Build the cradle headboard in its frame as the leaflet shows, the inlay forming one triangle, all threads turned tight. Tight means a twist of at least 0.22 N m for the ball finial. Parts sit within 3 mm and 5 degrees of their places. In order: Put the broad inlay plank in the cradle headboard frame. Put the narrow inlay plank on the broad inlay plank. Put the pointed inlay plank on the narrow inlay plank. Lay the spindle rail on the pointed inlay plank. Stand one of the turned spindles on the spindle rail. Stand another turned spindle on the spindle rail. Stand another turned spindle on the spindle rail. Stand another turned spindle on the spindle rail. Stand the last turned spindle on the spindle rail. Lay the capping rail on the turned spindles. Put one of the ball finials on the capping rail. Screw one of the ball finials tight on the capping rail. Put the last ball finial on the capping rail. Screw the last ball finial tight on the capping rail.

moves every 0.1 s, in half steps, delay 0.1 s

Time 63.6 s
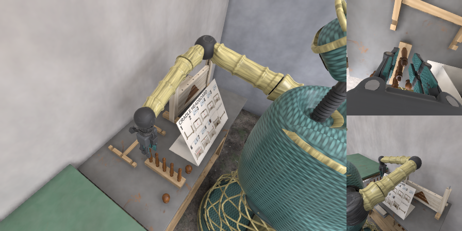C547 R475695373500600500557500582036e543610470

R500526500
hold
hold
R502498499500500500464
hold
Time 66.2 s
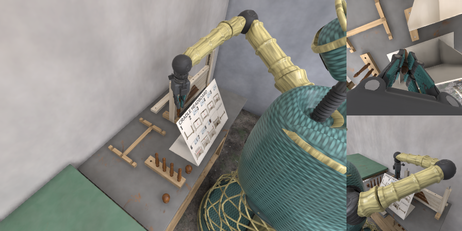C547 R514665433500600500595500531010e608593512

R554468587502528499500
R553468590502528499500
R551468591502528499500e597508519
R550470592501528497500
R549470595499528498500
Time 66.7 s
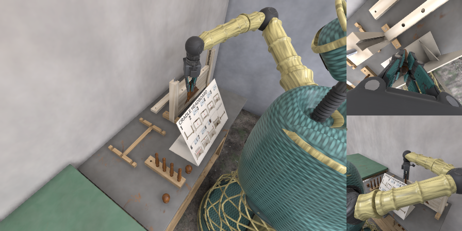C547 R529656457500600500600500505010e636594517

R546472594502528499500
R545476592502528499500
R543478596502528499500
R540480599502528499500e569522502
R539482601502528499500
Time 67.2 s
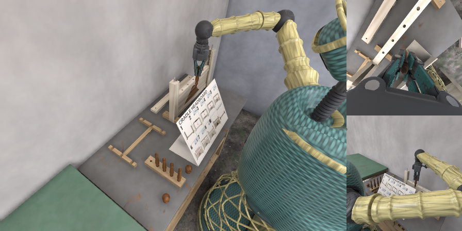C547 R541650483500600500598500479010e658598519

R536486601502528499500
R534490600502528499500
R534494600502526499500
R531500600502526499500
R529504594502526499500
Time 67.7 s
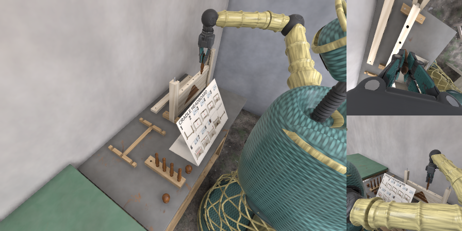C547 R551647510500600499589500455010e671602518

R522510572502520499500
R514514549503512501500
R504510524503506501500
R500504507
hold
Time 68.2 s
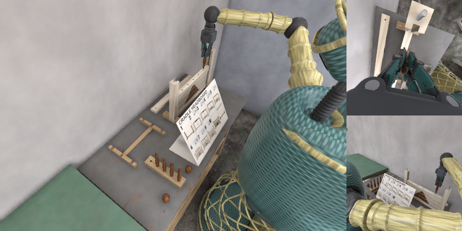C547 R555649525500600500583500444010e675605518

hold
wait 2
R499498498e499508503
R499496496
hold
R499500498
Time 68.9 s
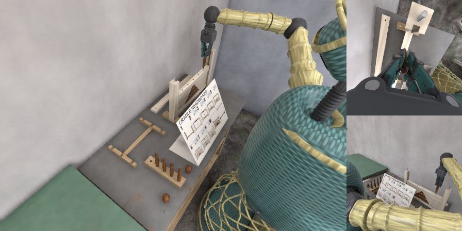C547 R555649525500600500582500443010e674606518

hold
hold
R499502498
R499506498
R499510498
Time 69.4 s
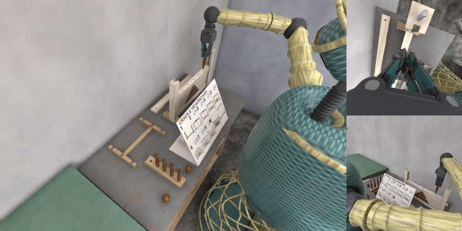C547 R554650525500600500583500444010e674606518

R499510498
R501510497
R501508497
R499508498
R499508498
